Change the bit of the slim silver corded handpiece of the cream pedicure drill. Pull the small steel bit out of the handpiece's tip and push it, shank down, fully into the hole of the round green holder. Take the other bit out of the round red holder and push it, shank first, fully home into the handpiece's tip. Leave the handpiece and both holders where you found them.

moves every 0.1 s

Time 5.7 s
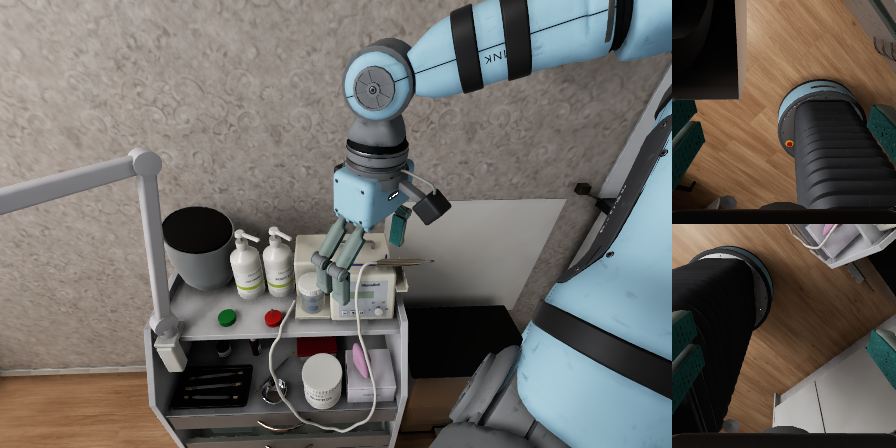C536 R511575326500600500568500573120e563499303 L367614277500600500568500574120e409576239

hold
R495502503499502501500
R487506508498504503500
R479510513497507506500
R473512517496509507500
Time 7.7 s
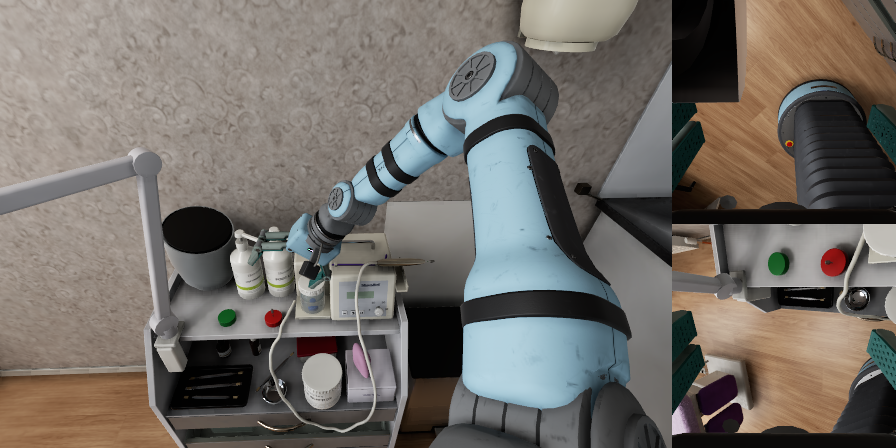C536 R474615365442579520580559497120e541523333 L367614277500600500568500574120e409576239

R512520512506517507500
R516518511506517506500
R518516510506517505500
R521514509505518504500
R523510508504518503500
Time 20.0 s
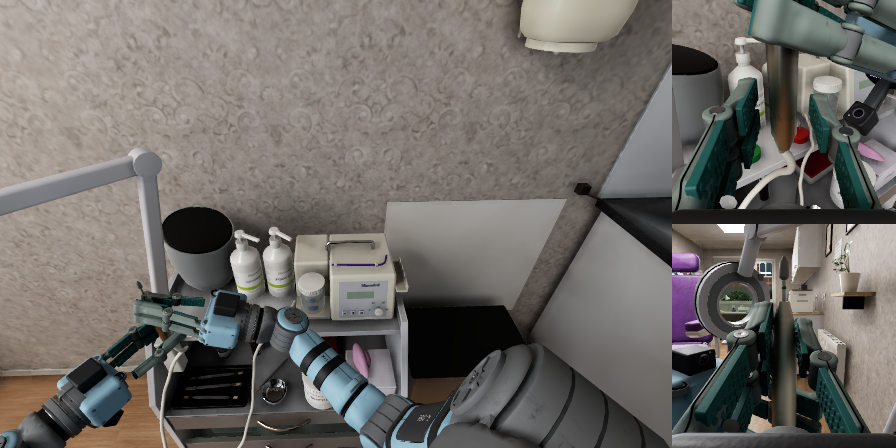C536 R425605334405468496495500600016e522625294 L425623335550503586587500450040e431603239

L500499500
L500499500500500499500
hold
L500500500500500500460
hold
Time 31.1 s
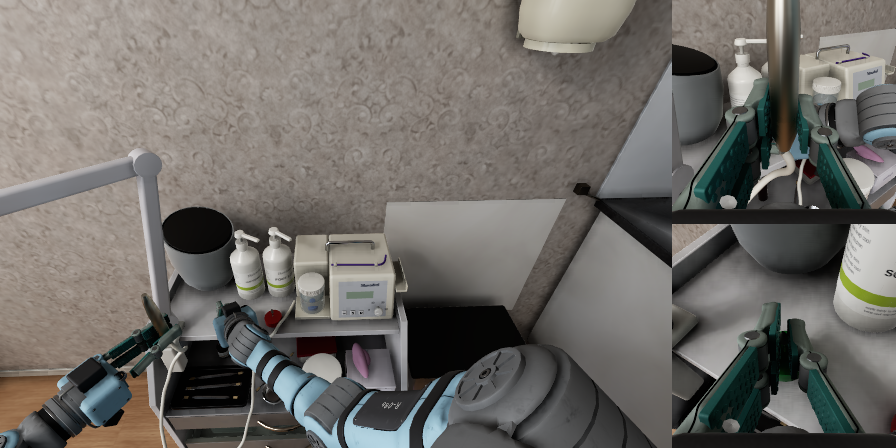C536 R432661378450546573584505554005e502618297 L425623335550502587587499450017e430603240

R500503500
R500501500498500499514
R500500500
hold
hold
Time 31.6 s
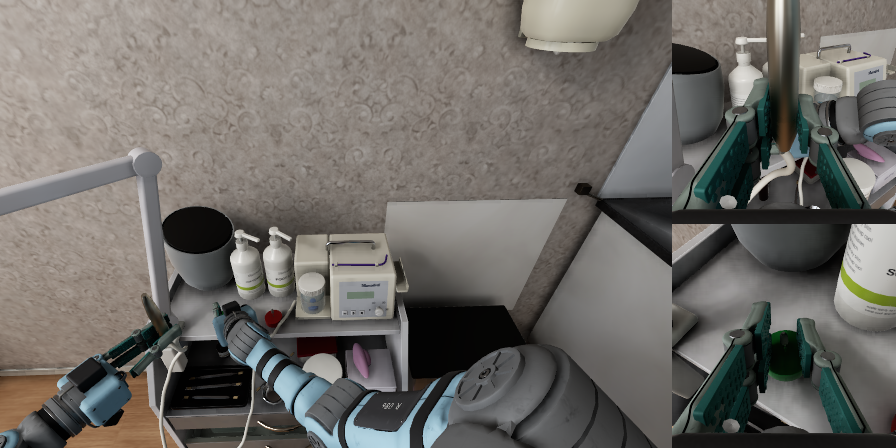C536 R432661378450548572584505554020e503618296 L425623335550502587587499450017e430603239

R500499499
hold
hold
R504493494
R510487488
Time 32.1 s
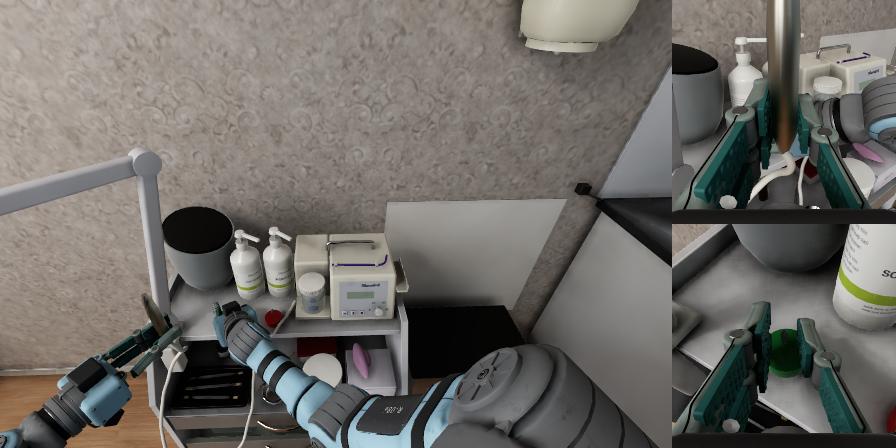C536 R434659376451549572584505554020e504619295 L426623335550502586586499450017e431603239

R519485490499501500500
R528486497497503500500
R537488504496503500500
R544491508496503499500
R543495502495503498500
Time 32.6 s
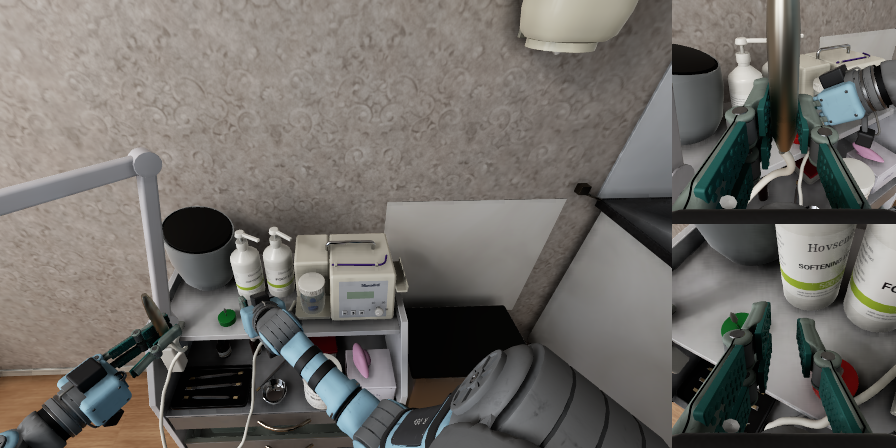C536 R452653376454554571586508550020e519625293 L425623335550502586586499450017e430603239

R538499495495502498500
R528505492495501497500
R520511492495501497500
R509514499496501498500
R501513505497500499500
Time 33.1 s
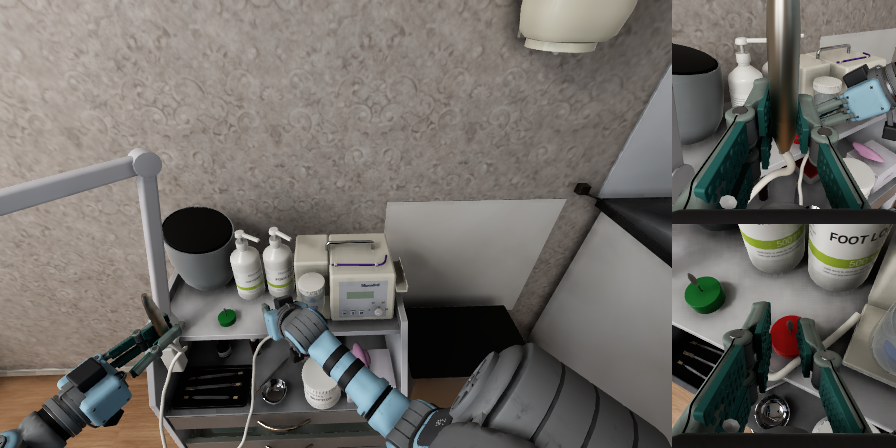C536 R463656373457561567587509548020e531626293 L425623335550502587587499450017e430603239

R498507504498500499500
R500502501
hold
hold
hold
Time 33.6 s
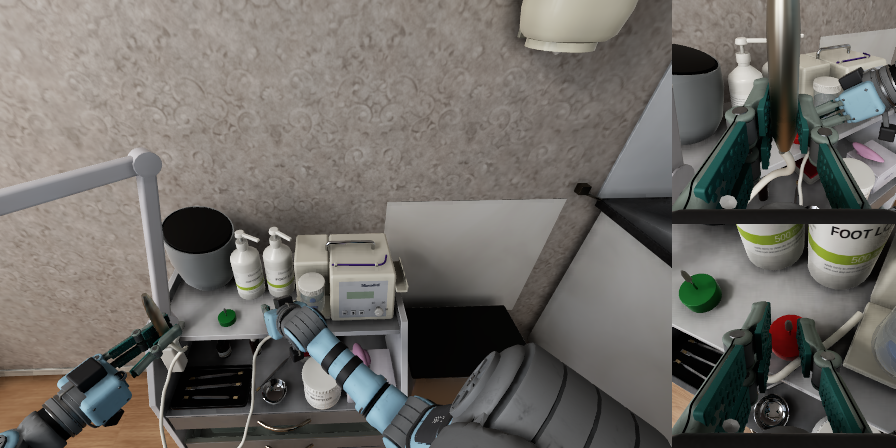C536 R463658374458563565587509548020e530626294 L425623335550502587587499450017e430603239

hold
R498502504505501503500
R497504508510501506500
R497504507511501506500
R498504506510501505500
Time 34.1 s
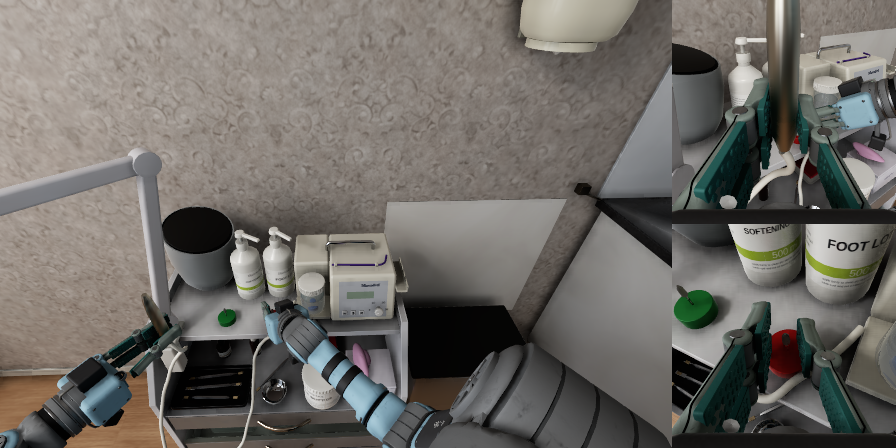C536 R462660377455552572587509548020e530626292 L425623335550502587587499450017e430603239

R498504506510501505500
R498503505509501505500
R498502502
hold
hold
hold
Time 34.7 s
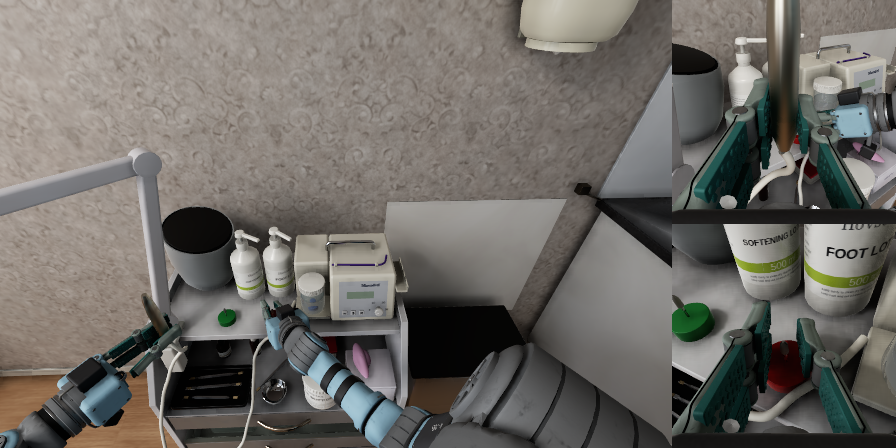C536 R461661379453541578587509548020e528627291 L425623335550502587587499450017e430603239

R500501499500500500492
R500503499
hold
hold
hold
R501501499500500500488
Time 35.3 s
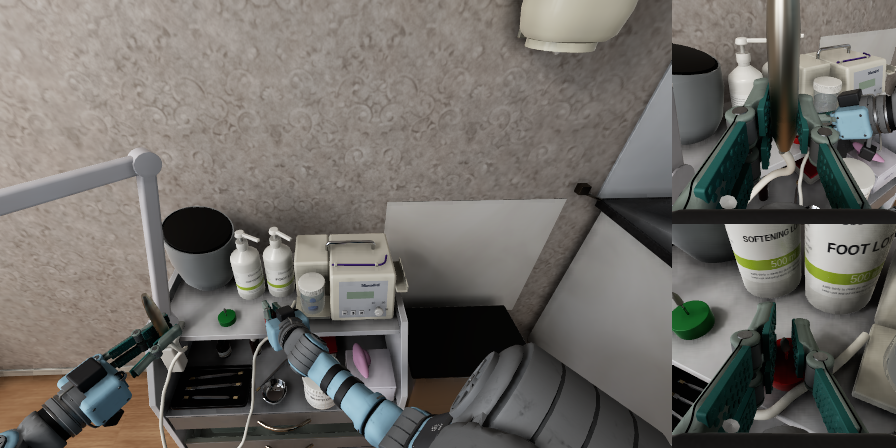C536 R461662379453541578587509548012e528627291 L425623335550502587587499450017e430603239

hold
R500501500500500500500
hold
hold
hold
R500504500
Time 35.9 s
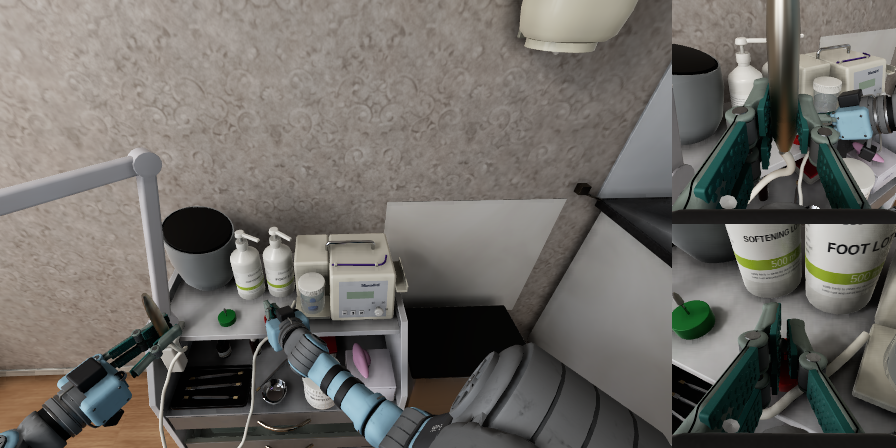C536 R461662379453540578587509548004e528627291 L425623335550502587587499450017e430603239

R501507500
R501507501497500498500 L500500500
R500507502494500496500
R500507502493500496500
R500507502493499497500
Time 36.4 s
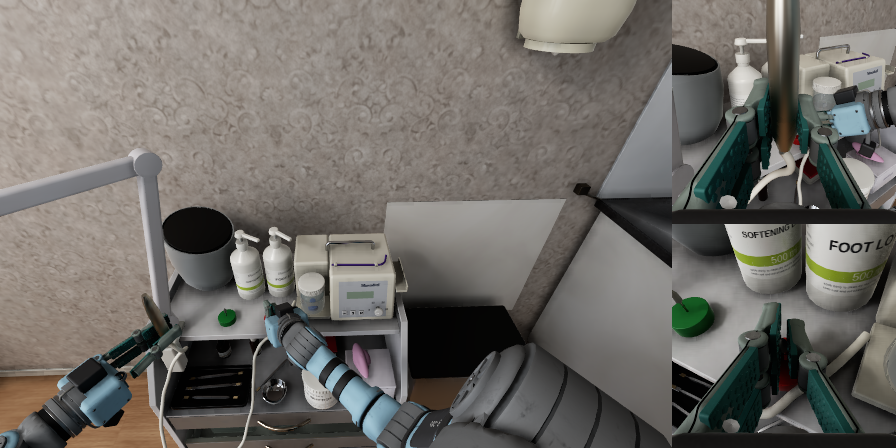C536 R460662380454547575587509548004e527626293 L425623335550502587587499450017e430603239

R500507502493499496500
R500507502493500496500
R500507502495500497500
hold
R500507501
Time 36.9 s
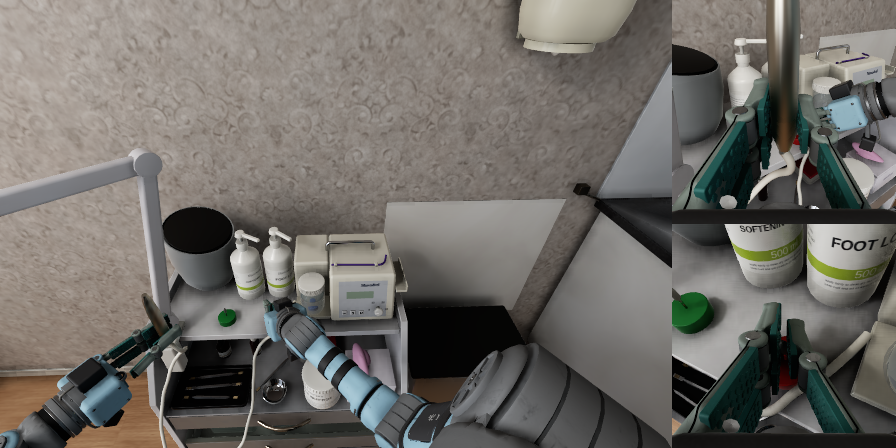C536 R460662380455553572587510548004e527625296 L425623335550502587587499450017e430603240

hold
R500505501
R500497501
R500487501
R499474500501497500500
R498465498501494501500
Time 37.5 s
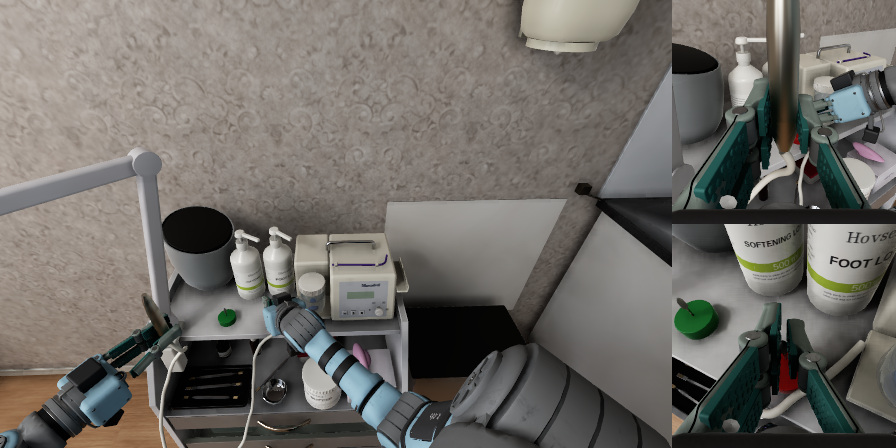C536 R460656379454554571587509549004e529625295 L426623335550502586587499450017e431603239

R494459495501491502500
R488456492502488502500
R484455488502486502500
R481454484502485503500
R480454482501484503500
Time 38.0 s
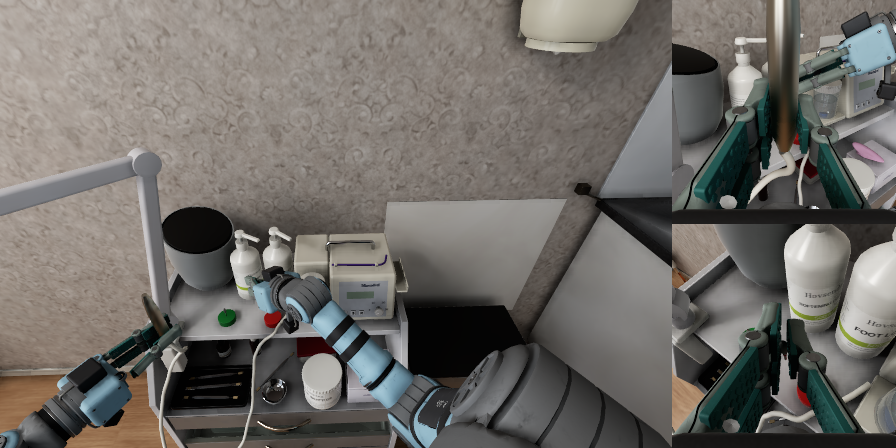C536 R455635375441551562576510564004e532623301 L425623335550502586587499450017e430603239

R480455481501484503500
R480455479501484502500
R480455478502485503500
R480456477502485503500
R481457476501484503500
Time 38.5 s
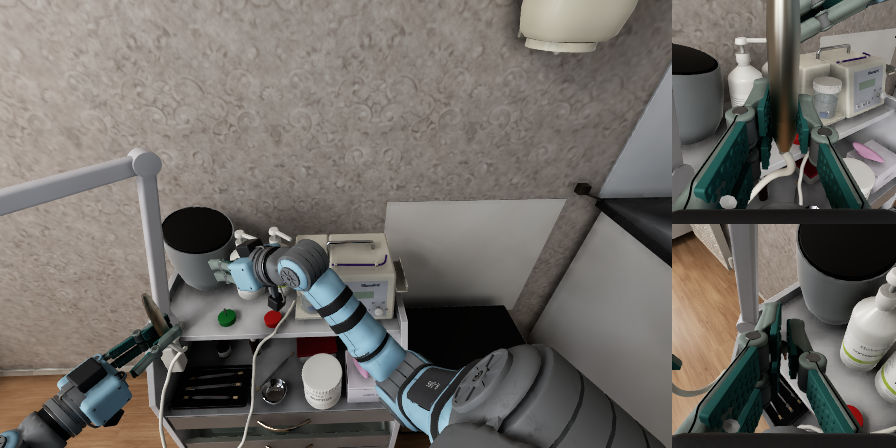C536 R444610362423547544554510584004e527618309 L425623335550502587587499450017e430603239

R481456474501483503500
R482457473502483503500
R482459472502483503500
R481461470501482503500
R480469468501482502500
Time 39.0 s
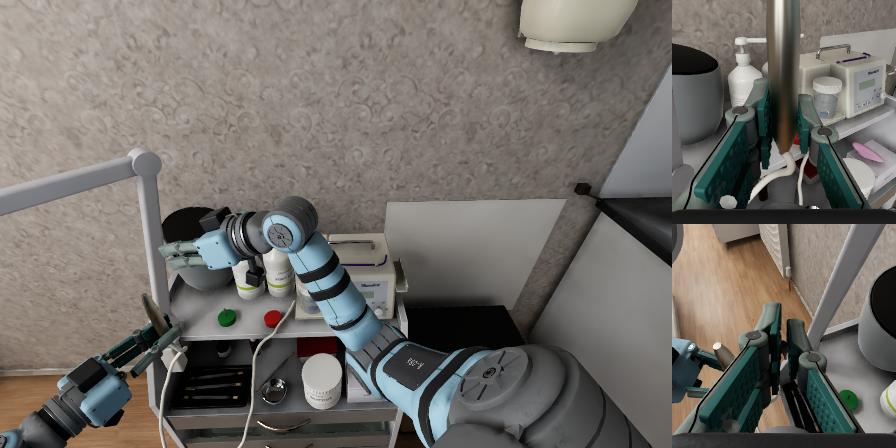C536 R434588348412542519526510596004e516610316 L425623335550502587587499450017e430603239

R480478467501482502500
R481491470501482502500
R485503477500484501500
R491510486500489500500
R498513495500494500500
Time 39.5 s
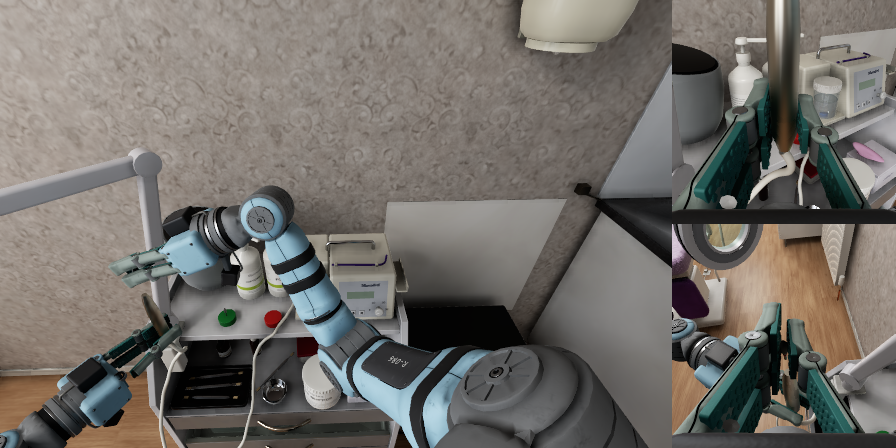C536 R425584335409541496499509600004e507608314 L425623335550502587587499450017e431603239

R500512499500497500500
R500510499
R500506499
hold
hold
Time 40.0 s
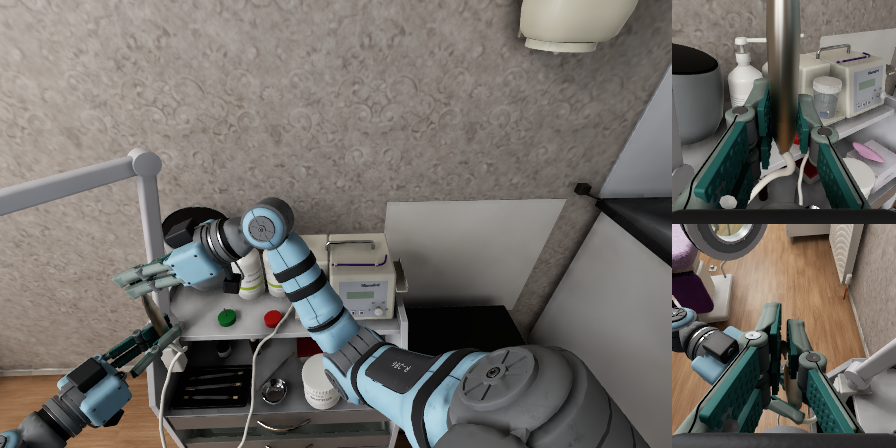C536 R425589334409541492495509600004e509610313 L425623335550502587587499450017e431603239

hold
R500502502
R499504503501500500500
R500504502
hold
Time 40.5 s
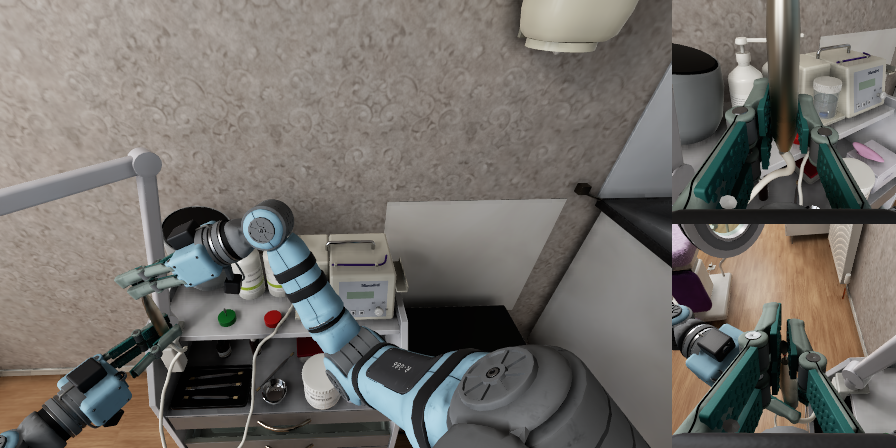C536 R425591335409541492495508600004e509610313 L425623335550502587587499450017e431603239

R500501499
R500503499
R500504500
R500504500
R500505500
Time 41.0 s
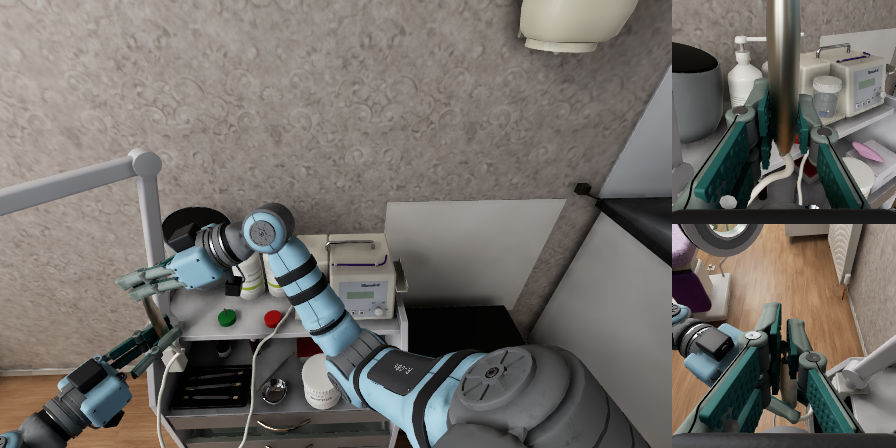C536 R425592335409541492495508600004e510611312 L425623335550503587587499450016e430603239

R500506500
R500507500
R500508500
hold
hold
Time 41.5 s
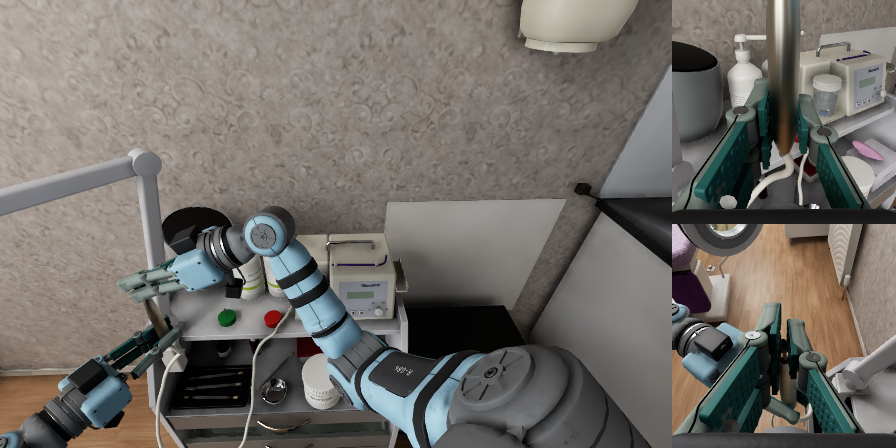C536 R425593335409540492495507600004e510612312 L426624335550503587587499450016e430603239

R501506499
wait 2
R500505500
hold
R500502500
R500497500
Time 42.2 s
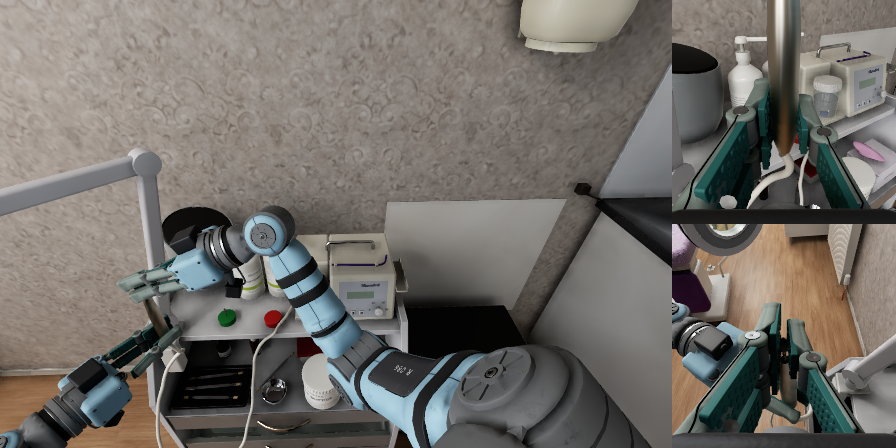C536 R425593335409540492495507600004e510612312 L426623335550503587587500450016e431603239

R501496499
hold
R500499499
hold
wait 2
R501500500
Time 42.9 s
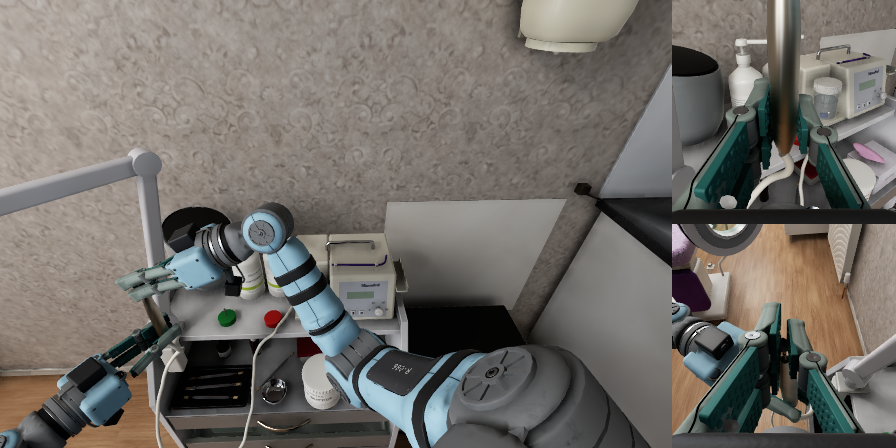C536 R425592335409541493495508600004e509611312 L425623335550502587587500450016e431603239

R501501500500499500524
hold
hold
hold
hold
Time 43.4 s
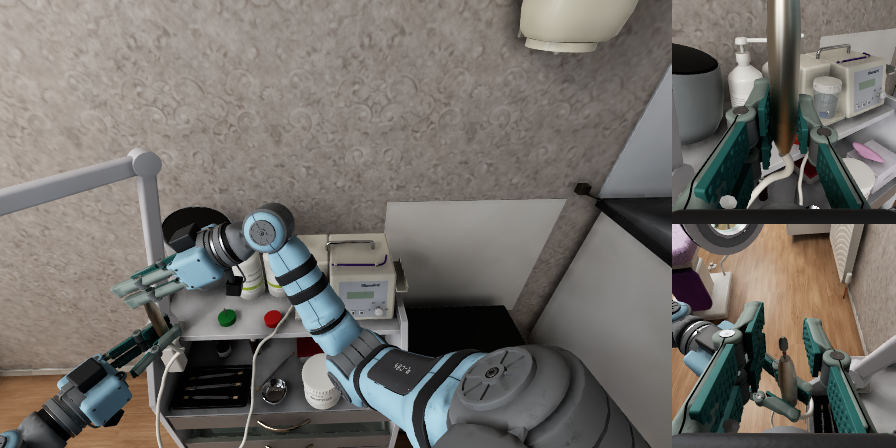C536 R425592335409541492494508600030e510611312 L425623335550502587587499450016e431603239

hold
R500505499500501508500
R500509499500501516500
R501511499500501519500
R502512499500501519500
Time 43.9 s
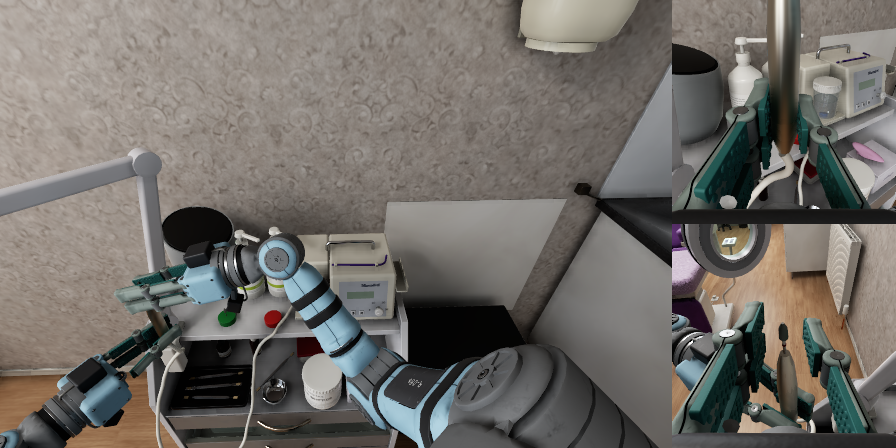C536 R425596334402521492494506600030e517617308 L425623335550502587587499450016e430603239

R501512499500501519500
R501512500500501519500
R501512500500502519500
R502512500500502519500
R502512500500502519500
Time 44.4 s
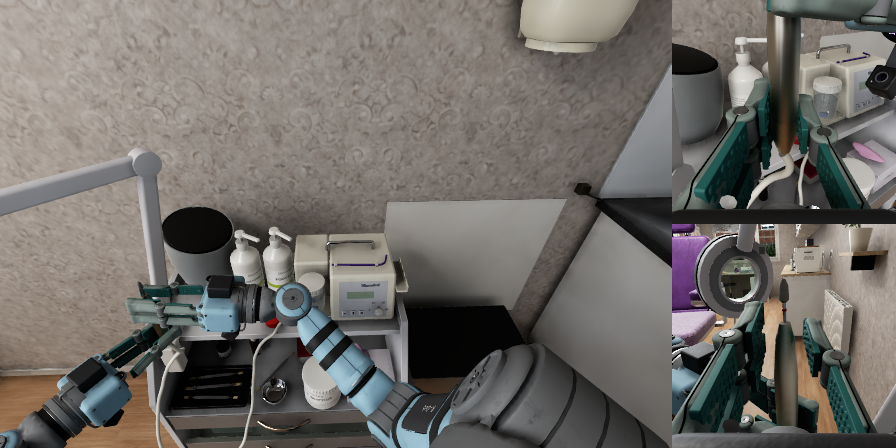C536 R425602334401486494493504600030e525623298 L425623335550502587587499450016e431603239

R501512500500502518500
R501512500500502517500
R501512499501501517500
R501509499501501515500
R501506500500502513500
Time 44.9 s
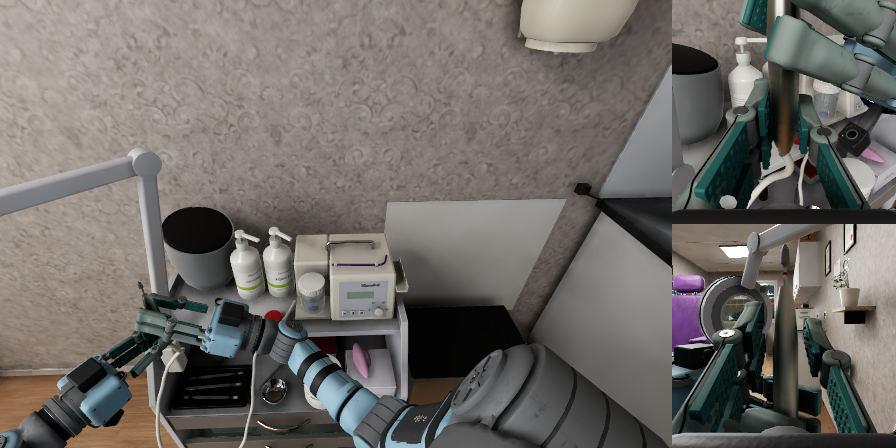C536 R426608334411456496495502600030e520624294 L425623335550502587587499450016e431603239

R501504500500501507500
hold
R500499500500500500500
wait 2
R500500500500500500470
hold
R500500499
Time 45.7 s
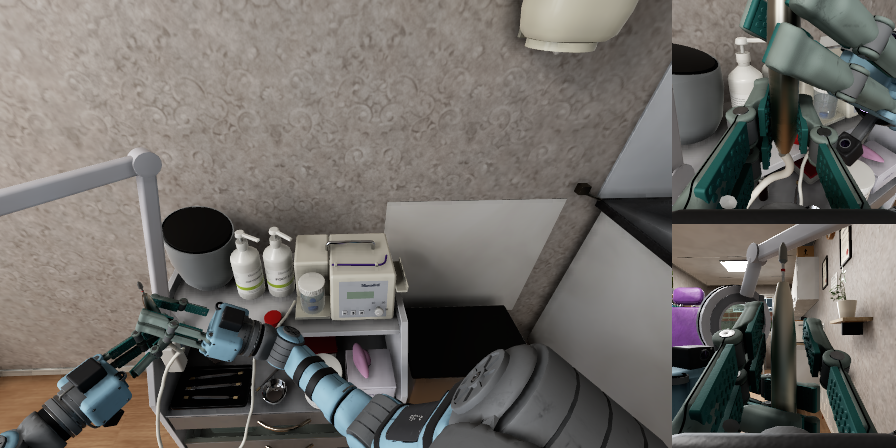C536 R426609334412452497495502600030e517624294 L425623335550502587587499450016e431603239

hold
hold
hold
hold
hold
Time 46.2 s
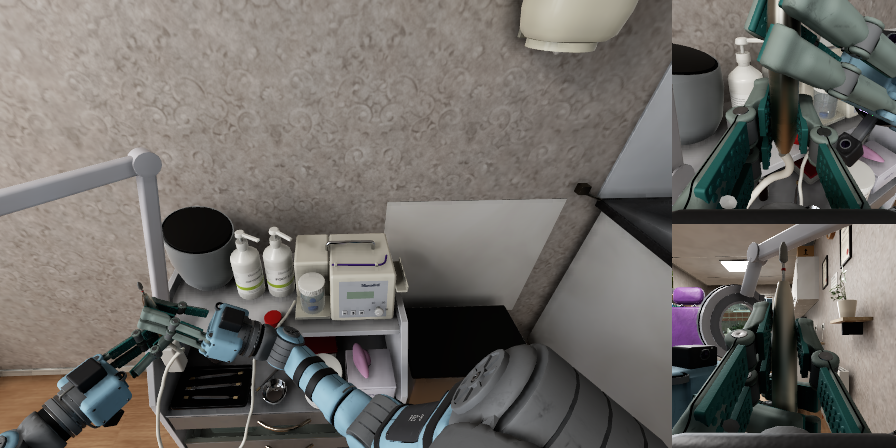C536 R426609334412452497495502600017e517624294 L425623335550502587587499450016e431603239

hold
hold
L500499500500500500517
hold
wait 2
R500499500
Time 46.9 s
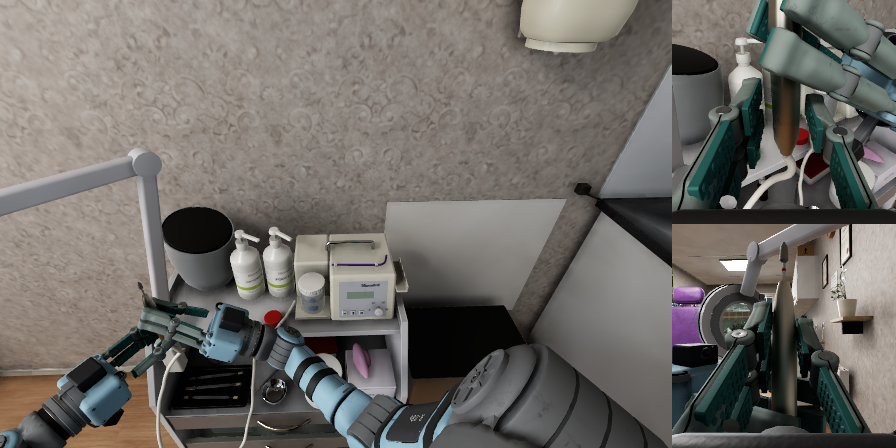C536 R426609334412452497495502600017e517624294 L425623335550502587587499450033e430603239

hold
L498500496
L495500489
L491500483
L489499479
L488499478
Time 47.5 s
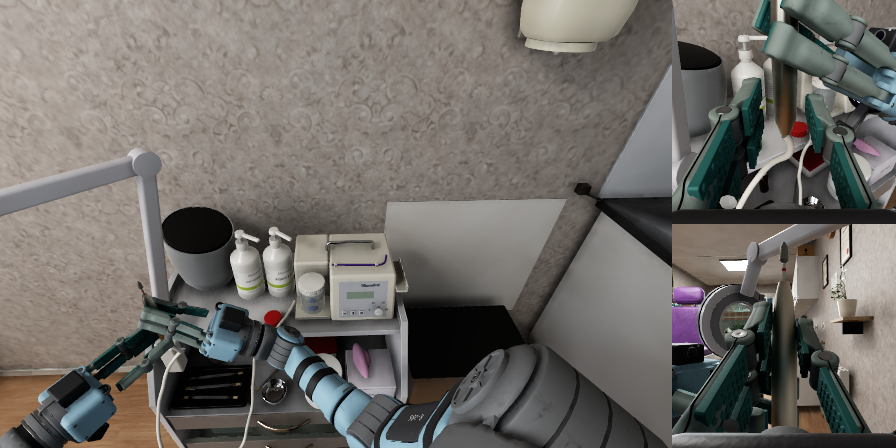C536 R426609334412452496495502600017e517624294 L422623328550503587587499450033e431608234

L488499478
L488499479
L489499480
L492500485
hold
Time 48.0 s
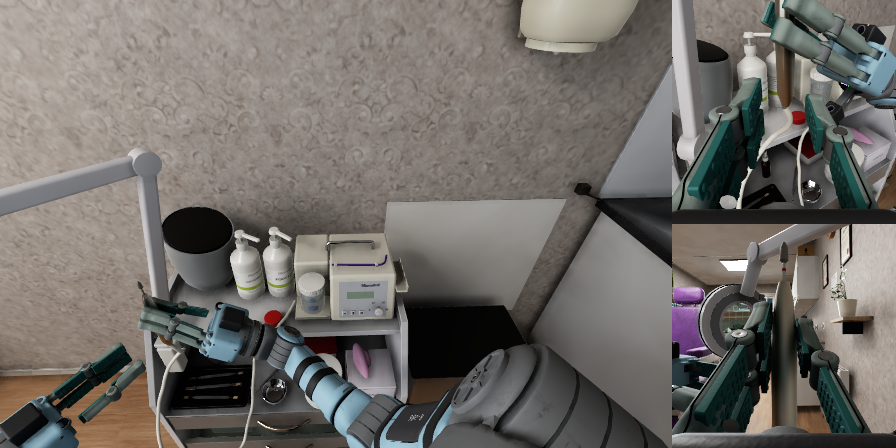C536 R426609334412452496495502600017e517624294 L415622318550503587587499450033e429613226

hold
hold
R510501499505498498500
R519502498510496496500
R526503498513494495500
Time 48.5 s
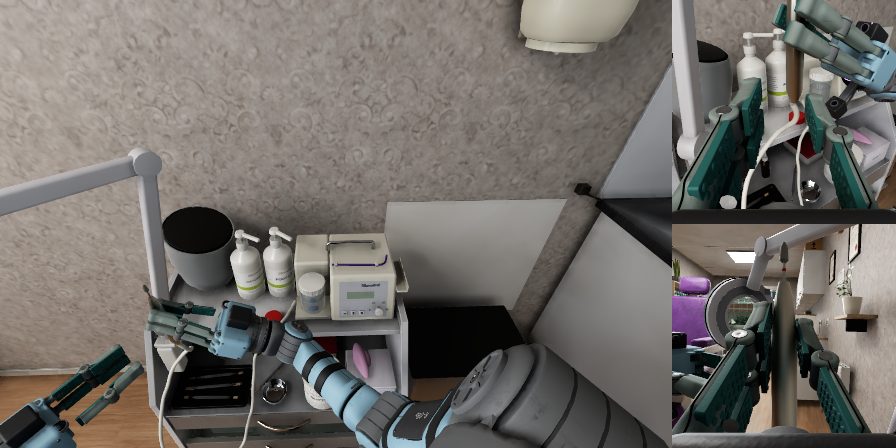C536 R430610334411456491492495600017e522624296 L416622318550502586587499450033e429613226

R532504497515492494500
R539504497518490493500
R544505496521488492500
R546505495522488491500
R548504495523487490500
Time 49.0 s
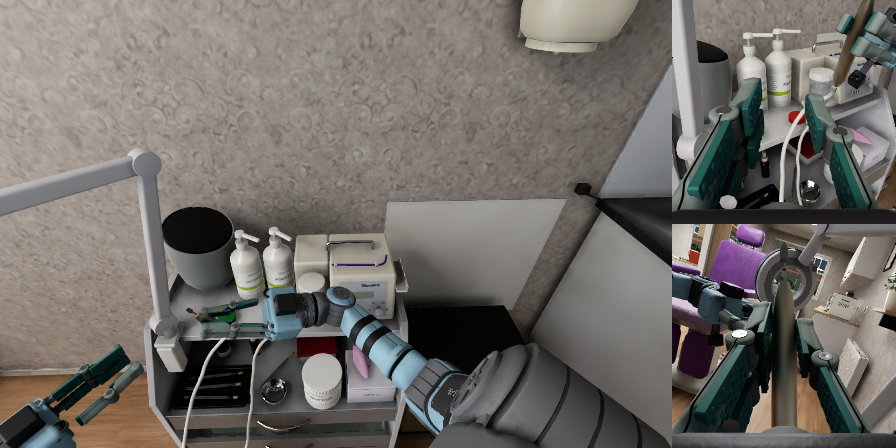C536 R452613332409479463472465589017e541619306 L415622318550502586587499450033e429613226

R549503496523487489500
R548504496523487489500
R547504497522486489500
R547504498522486489500
R547504499523486489500
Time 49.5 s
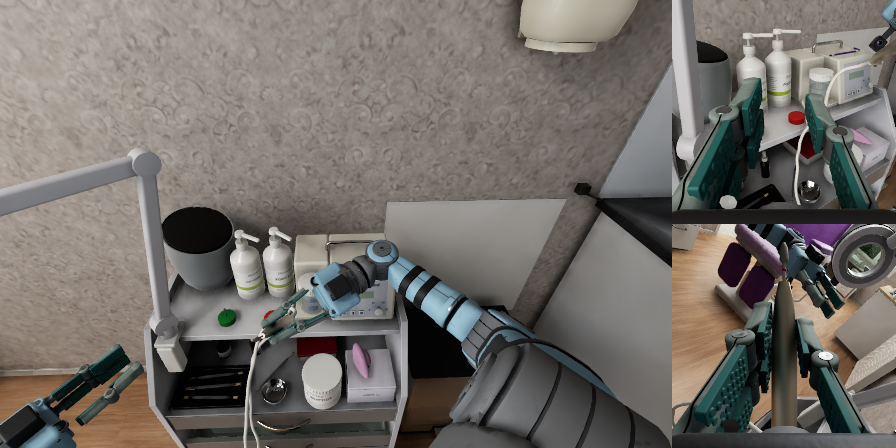C536 R478615331420519443444442559017e562603317 L415622318550502586586499450033e429613226

R545503501522485489500
R544503504522485488500
R542504505522486488500
R541503507522485488500
R540503510521485488500
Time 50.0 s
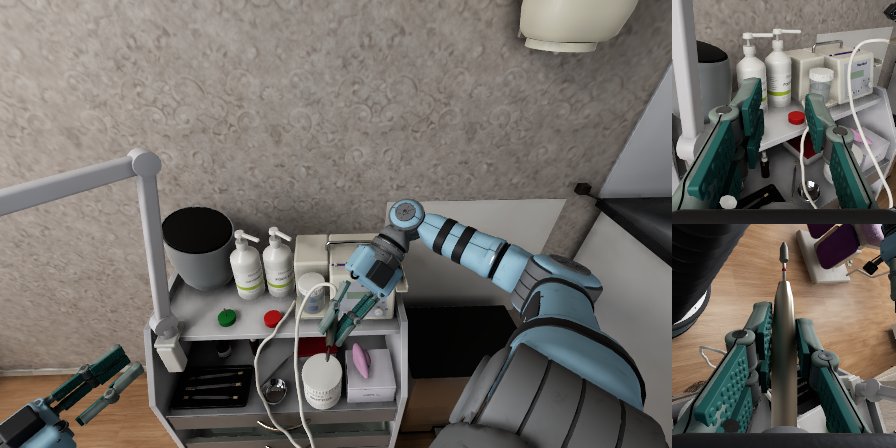C536 R501617333445559441421442516017e575581324 L415622318550502586586499450033e429613226

R538503513521485488500
R536503516521484487500
R534502519521484487500
R531502521520484487500e501460504
R529502524520484487500e494456505
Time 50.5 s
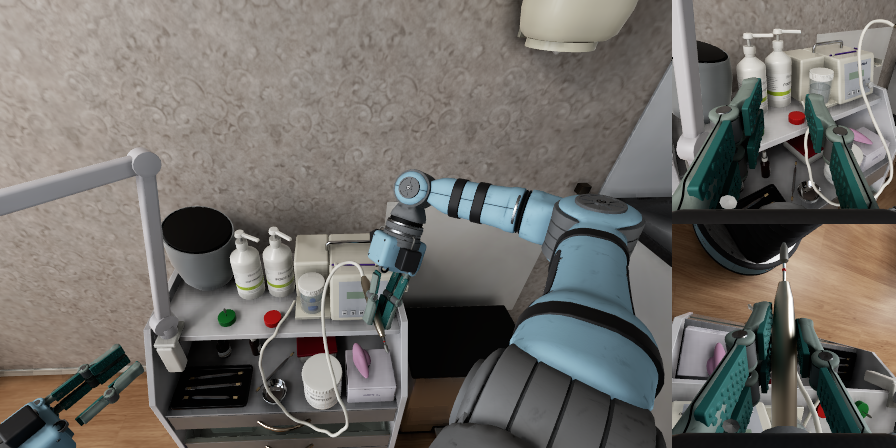C536 R520619343477588459411464472017e578559327 L415622318550502587587499450033e429613226

R526502527520483487500
R524502529519483487500
R522502532519483487500
R520502535519482487500
R518502536518482487500
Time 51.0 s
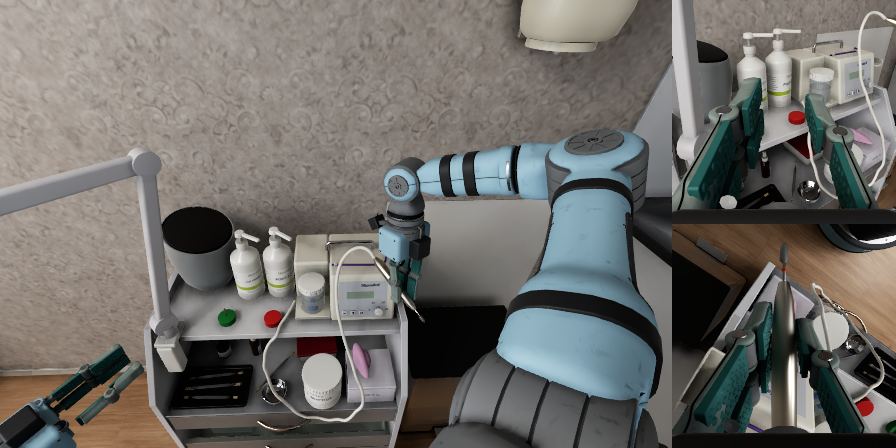C536 R534621359509599489422500438017e571541329 L415622318550502587587499450033e429613226

R516502536518482487500
R515501537518481487500
R514501538517480486500
R511501537517481486500
R510502536516481486500
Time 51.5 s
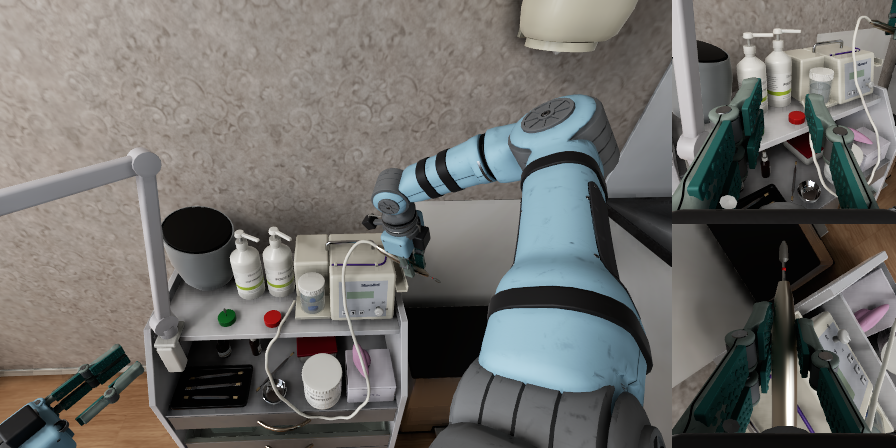C536 R542622379532591526453539420017e561535333 L415622318550503587587499450033e429613226

R508502533515481487500
R506502529514481487500
R505503524512483489500
R503501516510485490500
R502499510508487490500
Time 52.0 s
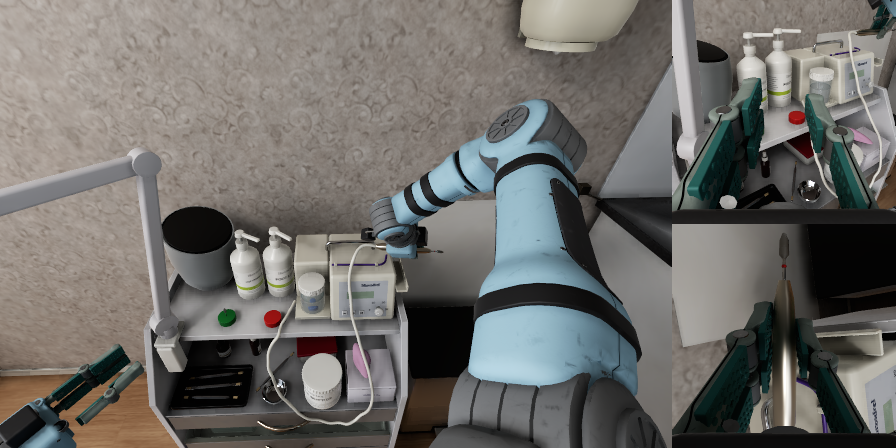C536 R545624393538574556492563423016e556538336 L415622318550503587587499450033e429613226

R502500506508488490500
R500503504507488491500
R499508502505492495500
R500514501502497498500
R501515500
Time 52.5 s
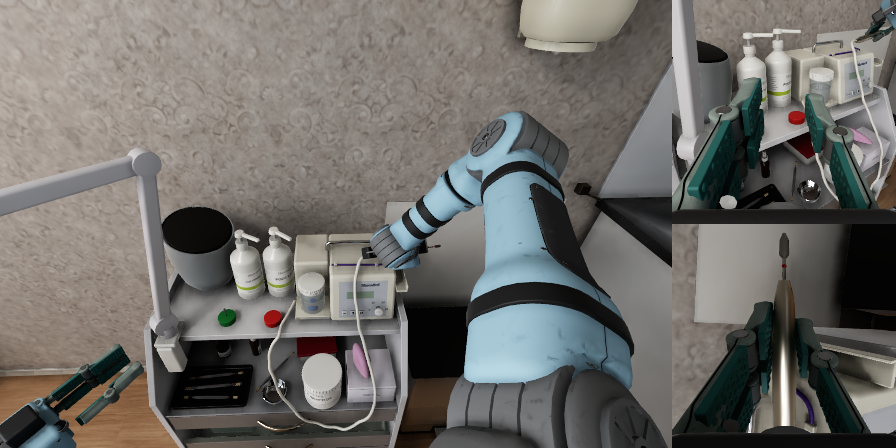C536 R545627395536563569513570430016e552542338 L415622318550502587587499450033e429613226

R500511499500500500500
R500506500
R500502500
hold
hold
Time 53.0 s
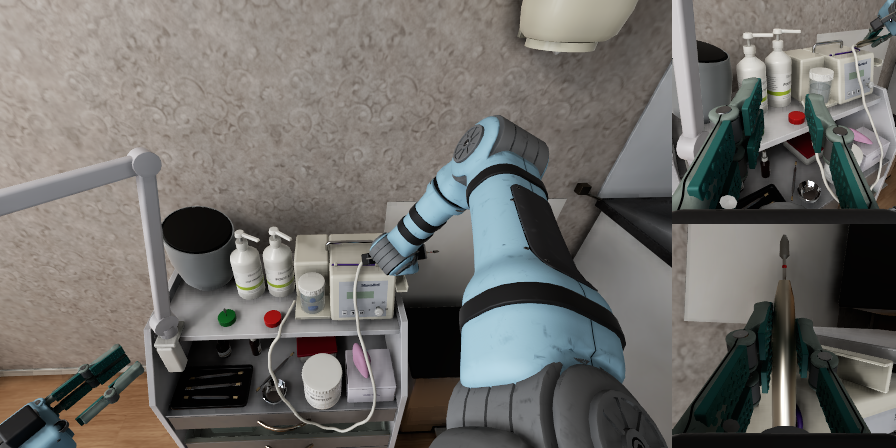C536 R545631395536563569513570430016e549543339 L415622318550502587587499450033e429613226

R500504500500498502500
R500507500499495504500
R501508500499494505500
R501508500499495505500
R500507499499495504500
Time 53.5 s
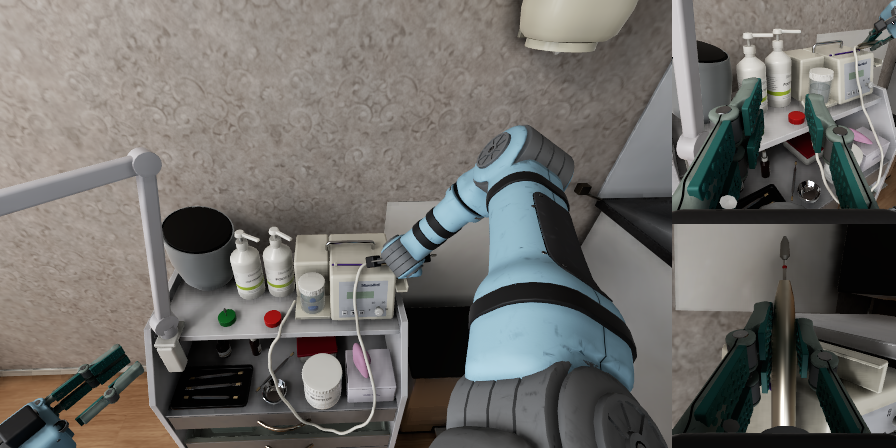C536 R545634396527566570513570430016e557545337 L415622318550502586587499450033e429613226

R500506499499496502500
hold
hold
R500501499500499499500 L500500500
hold
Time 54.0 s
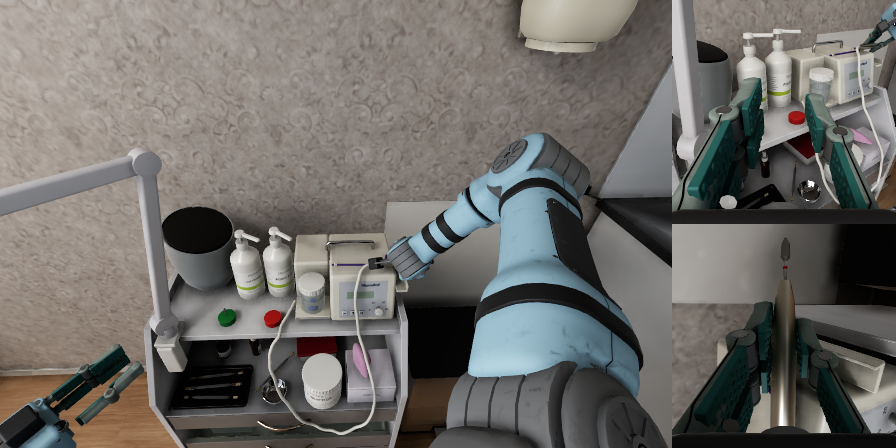C536 R545635396521567571513570430016e561547336 L415622318550502587587499450033e429613226

hold
hold
hold
R500500501500501500519
hold
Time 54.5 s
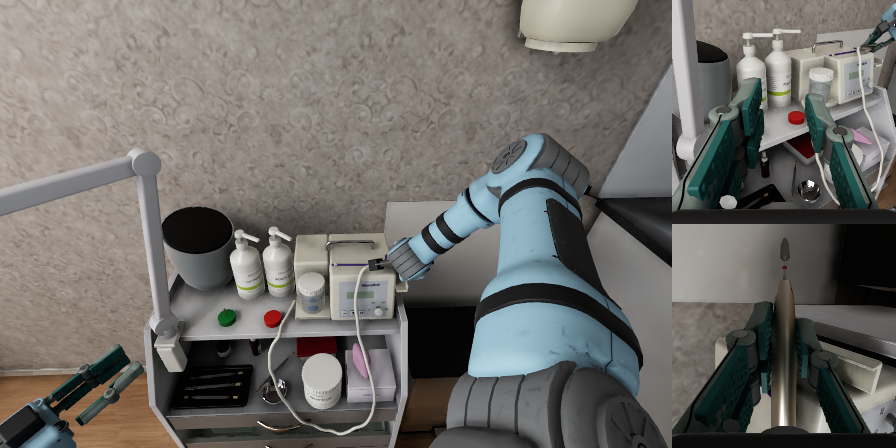C536 R545636395521567571514570430017e560547336 L415622318550502587587499450033e429613226

hold
hold
R500498498
R499495494500501500500
R498491490500502500500
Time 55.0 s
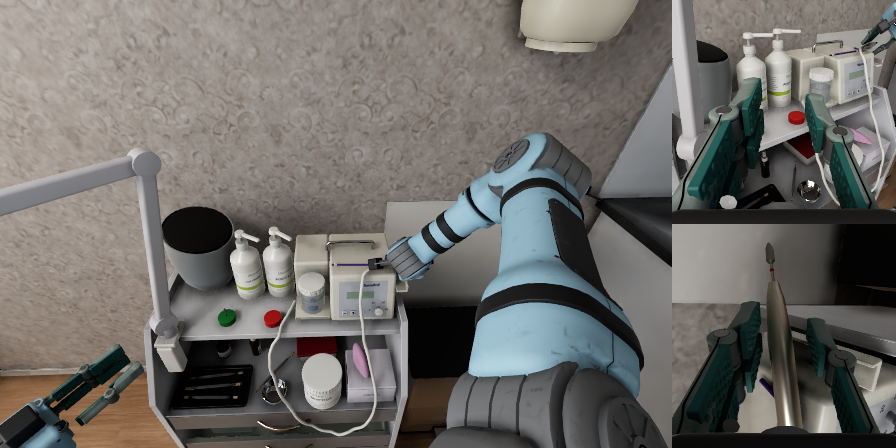C536 R545635395522567571513570430035e562547335 L415622318550502587587499450033e429613226

R496487486500503499500
R495484483500505499500
R495483482500505499500
R496484483501505499500
R496485484501505499500
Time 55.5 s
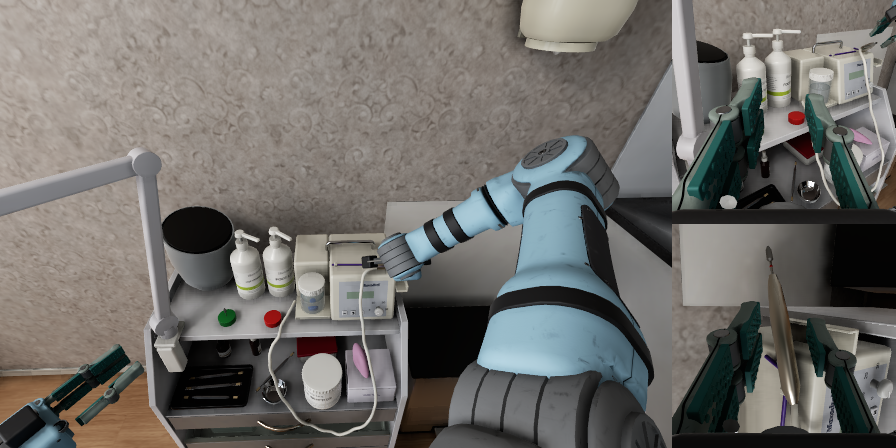C536 R542626386528567569508570429036e567546333 L415622318550502586587499450033e429613226

R497487487500504499500
R499493494
hold
R501500500
hold
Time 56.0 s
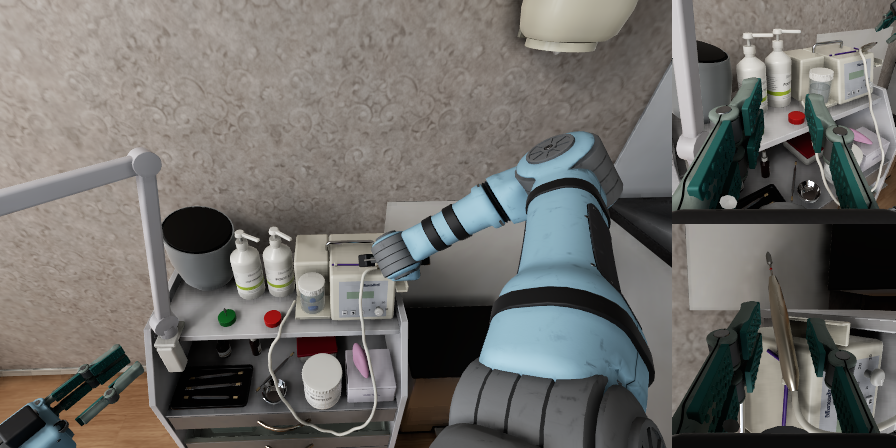C536 R541623382531567568506570429035e567545332 L415622318550502587587499450033e429613226

hold
hold
hold
hold
hold
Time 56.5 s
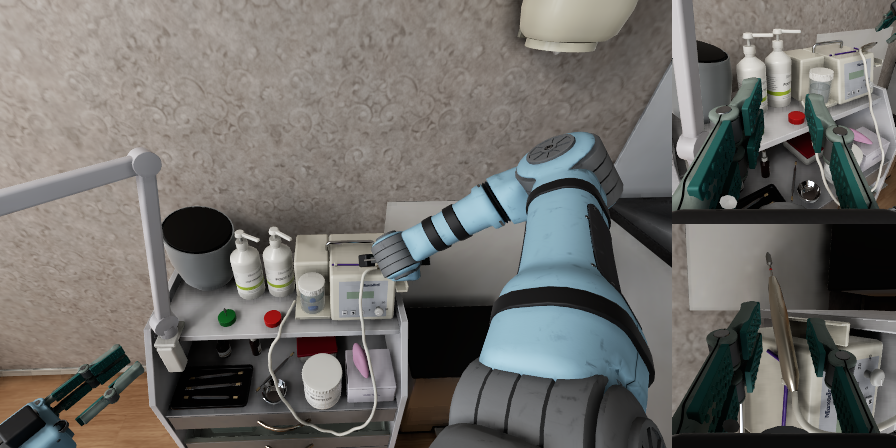C536 R541623382531567568506570429035e567545332 L415622318550502587587499450033e429613226

hold
hold
